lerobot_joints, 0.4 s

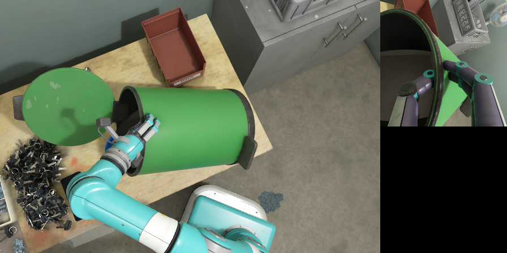R joints -83 25 56 -97 115 82, 300 385 366, 85 -9 -52, 34 -66 67, 0, tips 0 -6 121, 10 5 119, -10 11 123. Torso joints 402. Camera 198 233 1041, 18 8 -98, 37 -93 0
{"j1.pos": -82.8, "j2.pos": 24.8, "j3.pos": 55.7, "j4.pos": -96.8, "j5.pos": 115.4, "j6.pos": 81.6, "grip.pos": 0, "thumb_x.pos": 0.0, "thumb_y.pos": -5.8, "thumb_z.pos": 121.5, "index_x.pos": 9.7, "index_y.pos": 5.0, "index_z.pos": 119.2, "middle_x.pos": -9.7, "middle_y.pos": 10.6, "middle_z.pos": 122.8, "t1.pos": 401.8}

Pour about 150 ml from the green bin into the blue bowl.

{"j1.pos": -81.8, "j2.pos": 24.0, "j3.pos": 57.3, "j4.pos": -95.1, "j5.pos": 113.2, "j6.pos": 83.4, "grip.pos": 0, "thumb_x.pos": 0.0, "thumb_y.pos": 16.8, "thumb_z.pos": 107.4, "index_x.pos": 9.7, "index_y.pos": -2.3, "index_z.pos": 115.4, "middle_x.pos": -9.7, "middle_y.pos": -14.1, "middle_z.pos": 111.3, "t1.pos": 401.5}
